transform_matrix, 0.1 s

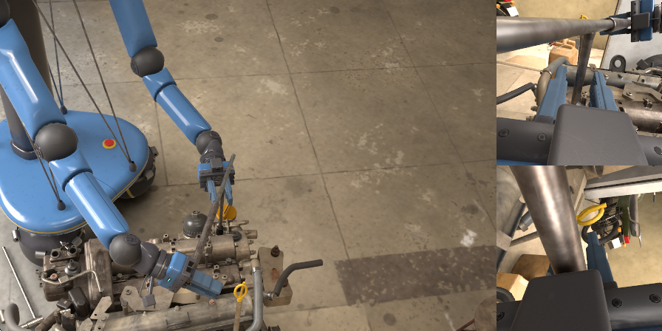R 869 -334 707, 88 33 -34, 32 11 94, 20. L 715 -83 670, 71 -70 9, -70 -71 -1, 30. Camera 1312 -1046 2103, -32 58 -75, 82 56 8
right matrix: -0.349 0.323 0.880 0.869 0.937 0.108 0.332 -0.334 0.013 0.940 -0.340 0.707; gripper: 0.020
left matrix: -0.070 -0.704 0.707 0.715 0.056 -0.710 -0.702 -0.083 0.996 -0.010 0.089 0.670; gripper: 0.030

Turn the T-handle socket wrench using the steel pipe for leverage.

right matrix: -0.349 0.327 0.878 0.869 0.937 0.102 0.334 -0.334 0.019 0.939 -0.342 0.707; gripper: 0.000
left matrix: -0.069 -0.704 0.707 0.717 0.054 -0.710 -0.702 -0.085 0.996 -0.010 0.087 0.671
